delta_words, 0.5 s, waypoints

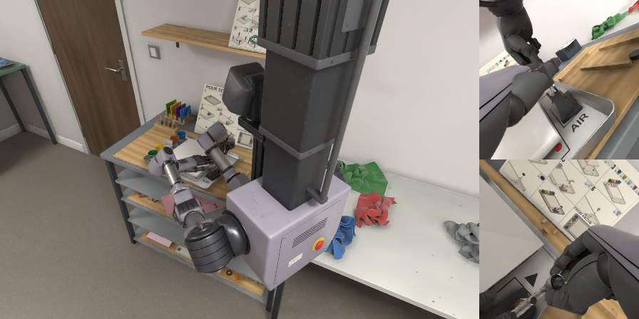R -64 900 1209, 0 100 0, 29 0 96, 18, tips 15 28 125, 22 61 126, 5 62 125, -11 40 66, -27 38 60. L -184 957 1097, 33 91 24, -74 40 -54, 29, tips 55 -104 74, 30 -143 97, 5 -153 102, -20 -145 98, -44 -122 85. Base. Camera 1019, 1 61 79, 100 -2 0

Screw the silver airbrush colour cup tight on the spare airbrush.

R right 1 close 18t504532487i499481493m500486493r500500497l500500498 L right 0 open 1t500500500i500500500m500500500r500500499l500500500 B500500500
